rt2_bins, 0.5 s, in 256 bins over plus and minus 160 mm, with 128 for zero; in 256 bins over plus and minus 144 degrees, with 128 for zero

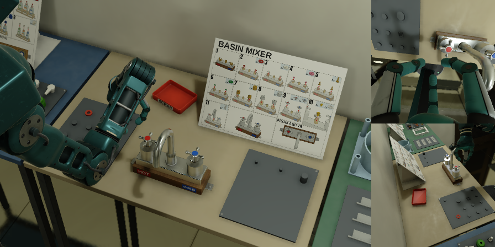R 507 96 212, 0 0 -100, -21 -98 0, 39, tips 0 -28 152, 24 14 152, -24 14 152. Base. Camera -327 -645 1383, 57 37 -73, 55 -84 0

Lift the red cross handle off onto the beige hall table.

0 155 107 96 128 128 112 187 128 128 128 128 128 128 128 128 128 128 128 128
